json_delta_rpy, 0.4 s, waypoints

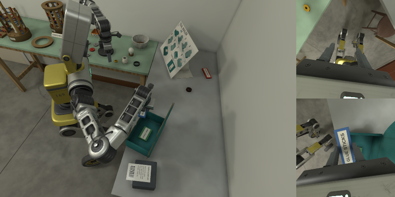R 358 -278 155, 13 23 -97, 87 -50 0, 38. L 241 119 240, 0 0 -100, 0 -100 0, 63. Base. Camera 167 -754 907, 25 56 -79, 94 -32 7

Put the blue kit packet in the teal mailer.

{"right": {"position": {"x": -0.3, "y": 0.1, "z": 0.3}, "rotation": {"roll": -0.1, "pitch": 0.0, "yaw": -0.1}, "grip": 0.31}, "left": {"position": {"x": -1.4, "y": 0.9, "z": 0.2}, "rotation": {"roll": 0.1, "pitch": -0.1, "yaw": -0.5}}, "base": {"forward": -3.3, "left": 1.2, "turn_left": -9.3}}
